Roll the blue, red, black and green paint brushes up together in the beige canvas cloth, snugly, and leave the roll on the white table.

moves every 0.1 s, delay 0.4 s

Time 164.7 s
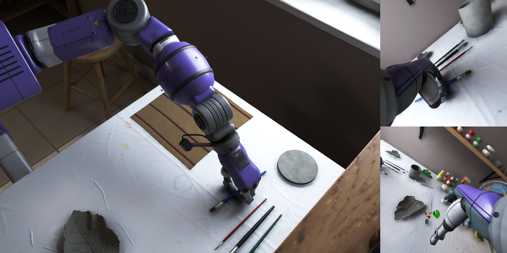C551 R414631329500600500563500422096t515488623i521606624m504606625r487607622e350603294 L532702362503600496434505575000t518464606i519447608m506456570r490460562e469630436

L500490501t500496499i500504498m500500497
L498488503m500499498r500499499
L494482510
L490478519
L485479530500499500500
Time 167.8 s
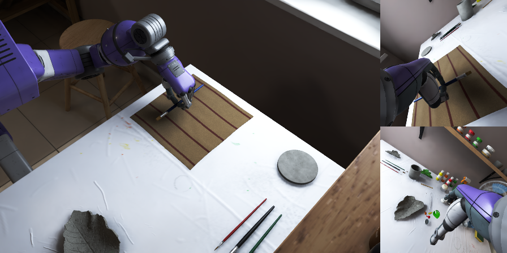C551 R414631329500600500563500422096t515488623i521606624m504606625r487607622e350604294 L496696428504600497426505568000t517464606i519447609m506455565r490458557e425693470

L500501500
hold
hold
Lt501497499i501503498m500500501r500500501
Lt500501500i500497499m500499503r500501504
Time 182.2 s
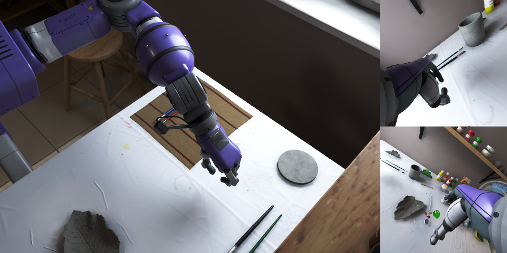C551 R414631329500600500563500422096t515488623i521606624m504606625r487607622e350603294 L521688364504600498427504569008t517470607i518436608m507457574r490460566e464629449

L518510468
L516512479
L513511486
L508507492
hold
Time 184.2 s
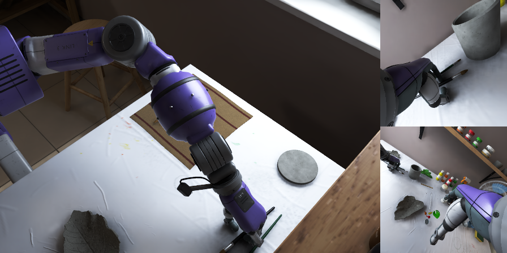C551 R414631329500600500563500422096t515488623i521606624m504606625r487607622e350603294 L532702338504600497428505570007t517468606i518436608m507457574r490460566e472627412

Lt501498499
Lt500498500m500500497r500500497
Lt500498500i500502500m500500497r500500497
Li500502500m500500497
Lt500498500m500500497r500500497
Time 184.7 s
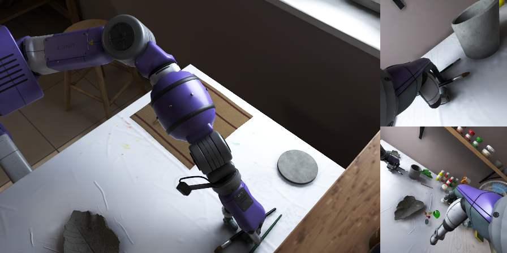C551 R414631329500600500563500422096t515488623i521606624m504606625r487607622e350604294 L532702338504600497428505570004t518468605i518439607m507457572r490460564e472627412

Li500502500m500500497r500499497
L500500500t500498500i500502500m500500497
L500496500m500499498
L500492500t500498500i500502500m500499498r500499499
L500489501t500497500i500502500
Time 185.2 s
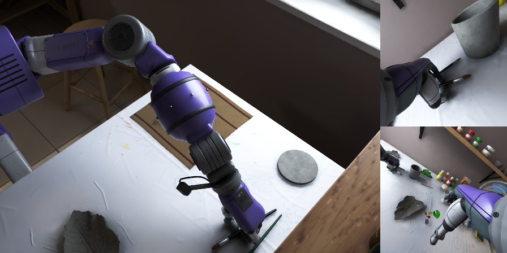C551 R414631329500600500563500422096t515488623i521606624m504606625r487607622e350604294 L532702338504600497428505569000t518465604i519442606m507457568r490460560e472627412

L498487504i500503499
L495481512
L492476522
L488478535
L484486545
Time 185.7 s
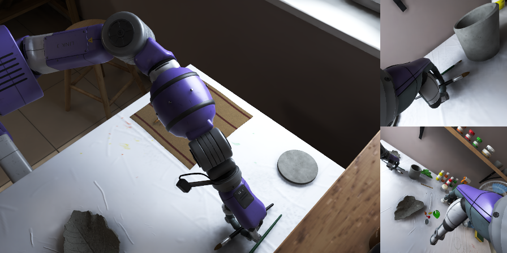C551 R414631329500600500563500422096t515488623i521606624m504606625r487607622e350604294 L532699338504600497428505569000t518463605i519443607m507456565r490458557e472626413

L481493551
L481498551
L483501544
L486502535501499501500
L487501531
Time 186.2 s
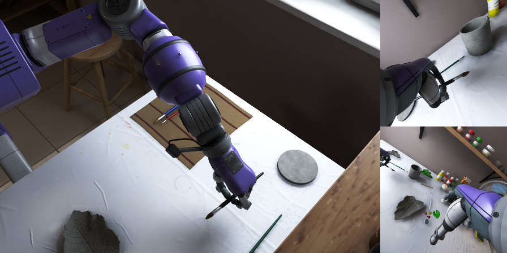C551 R414631329500600500563500422096t515488623i521606624m504606625r487607622e350604294 L526689355505600497428506569000t518463605i519443607m507456564r490458557e468622431

L485501533e485588521
L484502539e478586513
L483502549e471569512
L482501553e469548513
L480501555501499501500
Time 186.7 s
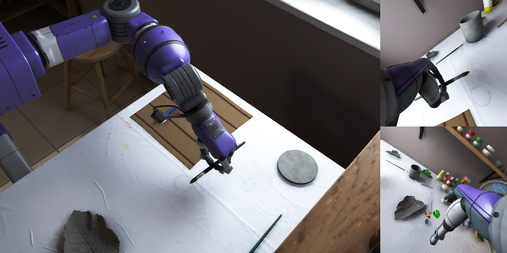C551 R414631329500600500563500422096t515488623i521606624m504606625r487607622e350604294 L518689374504600496428506569000t518463605i519443607m507456564r490458557e461645457

L481501554
L481502552
L484504544
L487507537
L489509531
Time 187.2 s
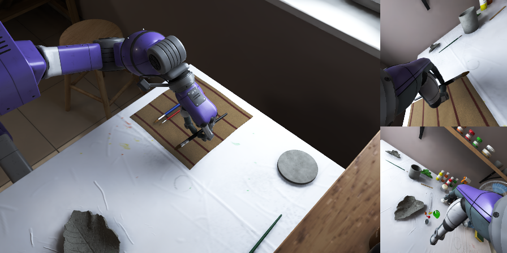C551 R414631329500600500563500422096t515488623i521606624m504606625r487607622e350604294 L508689400505600496427506568000t518463605i519443607m507456564r490458557e447679464

L490510526
L492510522501499500500
L495508515
L497504507
L499501502
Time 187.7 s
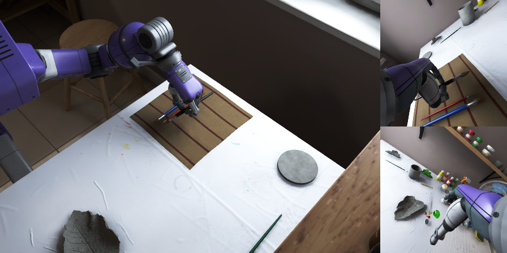C551 R414631329500600500563500422096t515488623i521606624m504606625r487607622e350603294 L500692420504600496427506568000t518463605i519443607m507456564r490458557e433690468

hold
hold
L500506500
L500511500
L500513500
L499512500
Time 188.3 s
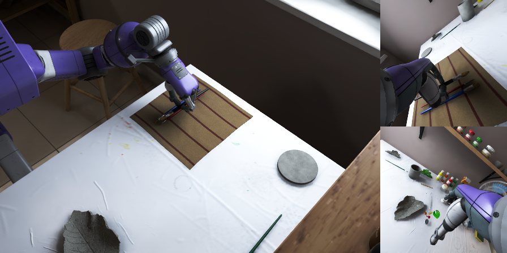C551 R414631329500600500563500422096t515488623i521606624m504606625r487607622e350603294 L498695425504600497426505568000t518463605i519443607m507456564r490458557e427693469

L499508500
hold
hold
hold
hold
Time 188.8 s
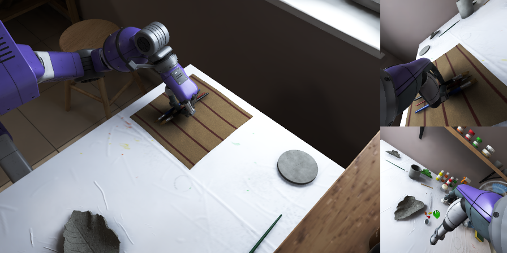C551 R414631329500600500563500422096t515488623i521606624m504606625r487607622e350603294 L498700425504600497426505568000t518463605i519443607m507456564r490458557e425695468

Lt500499500i500501500
Lt500501500i500499500
Lt500502500i500498500
Lt500503500
Lt500503501i500497500
Lt500505501i499496500
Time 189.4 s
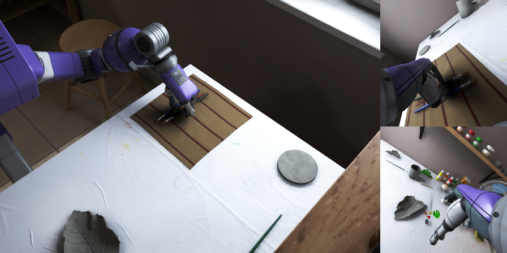C551 R414631329500600500563500422096t515488623i521606624m504606625r487607622e350603294 L498700425504600497426505568000t518463605i519443607m507456564r490458557e425695468

Lt500505501
hold
Lt500503501
hold
hold
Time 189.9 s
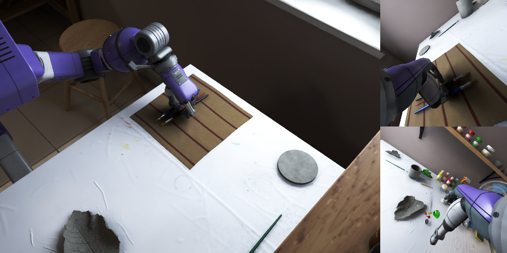C551 R414631329500600500563500422096t515488623i521606624m504606625r487607622e350603294 L498700425504600497426505568003t518466605i518440607m507456564r490458557e425695468

L500500500
L500494500
L501488499
L503484493t500499500i500499500m500500503r500501503
L506482485m500500506r500501505
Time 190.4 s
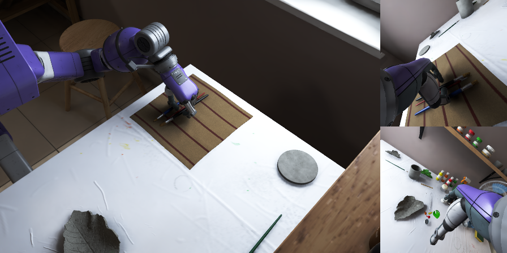C551 R414631329500600500563500422096t515488623i521606624m504606625r487607622e350603294 L498700425504600497426505568008t518470606i518438607m507456564r490458557e425695468

L511482473r500501506
L516484463m499500506r500501505
L519489454r500501504
L519496451m500500503
L519499448m500500502
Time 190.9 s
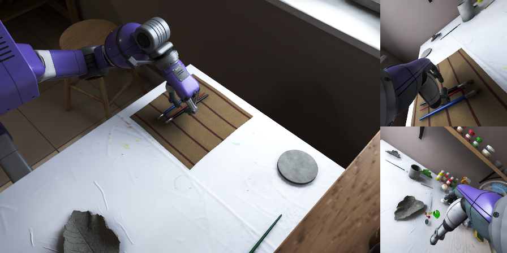C551 R414631329500600500563500422096t515488623i521606624m504606625r487607622e350603294 L499694422504600497426505568008t518470606i518437607m507456567r490459560e430692468

L519500448
L520499447
L518499449
L515499458
L512500468
